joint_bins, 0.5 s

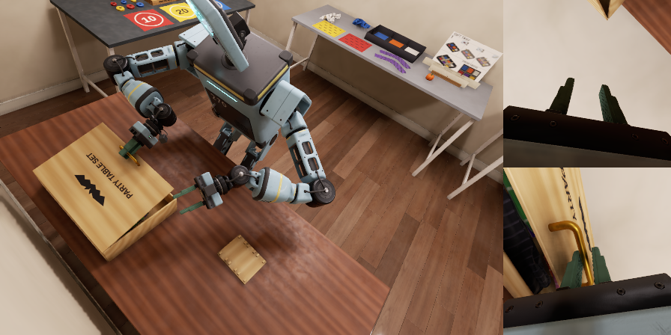R joints 106 30 -93 122 12 -92 2, 566 -83 190, 91 0 -41, 41 1 91, 17. L joints 66 62 -46 128 4 -41 -84, 584 240 250, 95 -30 -12, 20 84 -50, 41. Torso joints 403. Base. Camera 868 588 1005, -57 -29 -76, -63 75 19

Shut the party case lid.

114 126 115 129 98 125 138 37 127 127 135 154 143 80 148 95 128 128 128 128
